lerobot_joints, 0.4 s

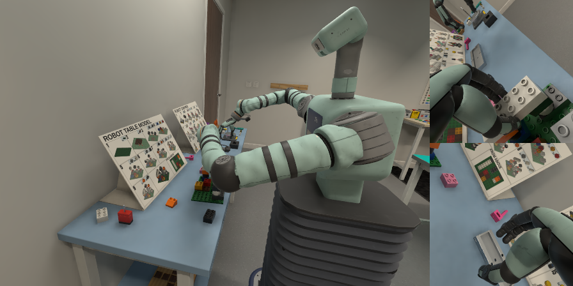R joints 30 96 -33 118 92 -48 27, 452 -361 138, 1 -3 -100, 91 40 0, 46, tips 13 10 104, 18 68 105, 3 69 105. L joints 70 25 -62 87 95 -68 4, 459 -86 83, -2 -1 -100, -12 99 0, 27, tips 12 -18 104, 17 -58 105, 3 -58 105. Torso joints 256. Base. Camera 291 714 483, 19 -92 -33, -97 -22 5
{"right_j1.pos": 29.6, "right_j2.pos": 95.5, "right_j3.pos": -33.4, "right_j4.pos": 117.6, "right_j5.pos": 91.9, "right_j6.pos": -47.9, "right_j7.pos": 27.5, "right_grip.pos": 57, "right_thumb_x.pos": 12.8, "right_thumb_y.pos": 10.3, "right_thumb_z.pos": 104.2, "right_index_x.pos": 17.6, "right_index_y.pos": 68.5, "right_index_z.pos": 105.1, "right_middle_x.pos": 3.0, "right_middle_y.pos": 69.0, "right_middle_z.pos": 105.3, "left_j1.pos": 70.1, "left_j2.pos": 24.5, "left_j3.pos": -61.7, "left_j4.pos": 86.8, "left_j5.pos": 95.4, "left_j6.pos": -68.5, "left_j7.pos": 3.9, "left_grip.pos": 34, "left_thumb_x.pos": 12.2, "left_thumb_y.pos": -18.0, "left_thumb_z.pos": 104.2, "left_index_x.pos": 17.3, "left_index_y.pos": -57.6, "left_index_z.pos": 105.1, "left_middle_x.pos": 3.5, "left_middle_y.pos": -58.1, "left_middle_z.pos": 104.9, "t1.pos": 256.2, "forward.pos": 0.0, "left.pos": 0.0, "turn_left.pos": 0.0}

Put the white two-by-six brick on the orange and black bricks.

{"right_j1.pos": 49.0, "right_j2.pos": 79.7, "right_j3.pos": -39.4, "right_j4.pos": 116.8, "right_j5.pos": 81.6, "right_j6.pos": -76.1, "right_j7.pos": 51.7, "right_grip.pos": 57, "right_thumb_x.pos": 12.7, "right_thumb_y.pos": 9.8, "right_thumb_z.pos": 104.2, "right_index_x.pos": 17.8, "right_index_y.pos": 68.9, "right_index_z.pos": 105.1, "right_middle_x.pos": 3.0, "right_middle_y.pos": 69.5, "right_middle_z.pos": 105.3, "left_j1.pos": 71.7, "left_j2.pos": 25.5, "left_j3.pos": -61.4, "left_j4.pos": 88.2, "left_j5.pos": 96.6, "left_j6.pos": -69.7, "left_j7.pos": 6.3, "left_grip.pos": 42, "left_thumb_x.pos": 12.2, "left_thumb_y.pos": -14.6, "left_thumb_z.pos": 104.4, "left_index_x.pos": 17.2, "left_index_y.pos": -61.1, "left_index_z.pos": 105.2, "left_middle_x.pos": 3.5, "left_middle_y.pos": -62.4, "left_middle_z.pos": 105.1, "t1.pos": 256.2, "forward.pos": 0.0, "left.pos": 0.0, "turn_left.pos": 0.0}
